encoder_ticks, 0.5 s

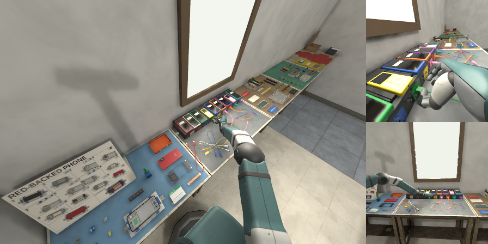R joints -44 79 55 -12 60, 623 598 49, 2 74 -67, 100 1 3, 14, tips 17 27 107, 17 67 108, 6 44 77. Torso joints 698. Base. Head 52 50. Camera -12 234 825, 40 51 -77, 79 -62 0
1546,2942,2673,1906,2730,14,17,27,107,17,67,108,6,44,77,698,0,0,2048,2640,2617

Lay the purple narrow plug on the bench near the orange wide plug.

1557,2854,2708,2078,2554,12,18,28,107,18,66,108,6,43,74,698,0,0,2048,2640,2617
